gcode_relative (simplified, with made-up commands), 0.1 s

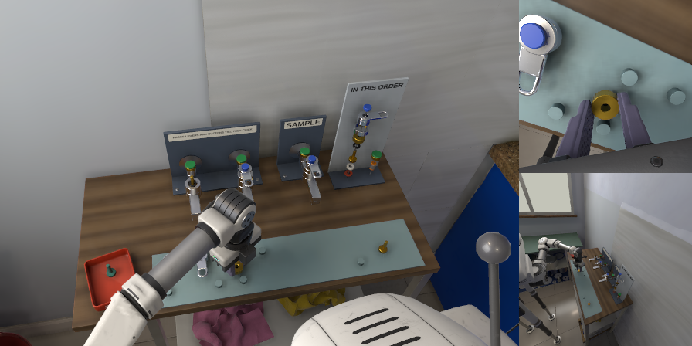R 576 26 26, 0 -1 -100, 45 -89 1, 28. Base. Camera 116 164 924, 60 -24 -76, -34 -94 3

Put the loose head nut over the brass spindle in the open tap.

G91 G1 X6.2 Y1.9 Z13.4 A0.0 B0.0 C3.0 S0.2
